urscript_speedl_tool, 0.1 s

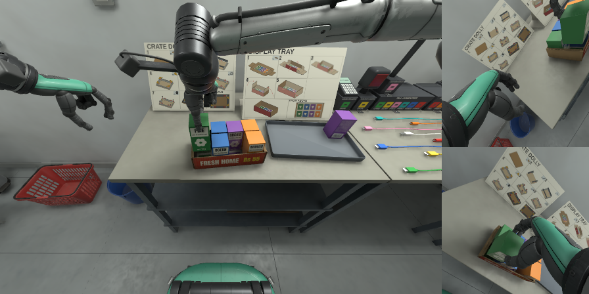R -61 247 332, 0 100 -1, -11 1 99, 55, tips 15 11 125, 24 81 125, 7 81 125, -11 43 55, -22 42 51. L -341 251 331, 0 100 0, -44 0 -90, 42, tips 15 -19 124, 24 -75 125, 7 -75 125, -10 -40 66, -21 -39 59. Base. Head 0 38. Camera 437, 0 74 67, 100 0 0

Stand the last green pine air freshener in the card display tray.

speedl(in_tool([-0.003, 0.005, 0.094, 0.00, 0.00, 0.00]), a=5) # right
rq_move(148) # right
set_thumb([0.000, 0.000, 0.000]) # right
set_index([0.000, 0.000, 0.000]) # right
set_middle([0.000, 0.000, 0.000]) # right
set_ring([0.000, 0.000, 0.000]) # right
set_little([0.000, 0.000, 0.000]) # right
speedl(in_tool([0.000, 0.000, 0.000, 0.00, 0.00, 0.00]), a=5) # left
rq_move(144) # left
set_thumb([0.000, 0.000, 0.000]) # left
set_index([0.000, 0.000, 0.000]) # left
set_middle([0.000, 0.000, 0.000]) # left
set_ring([0.000, 0.000, 0.000]) # left
set_little([0.000, 0.000, 0.000]) # left
set_base([0.000, 0.000, 0.00])
set_head([0.00, 0.00])
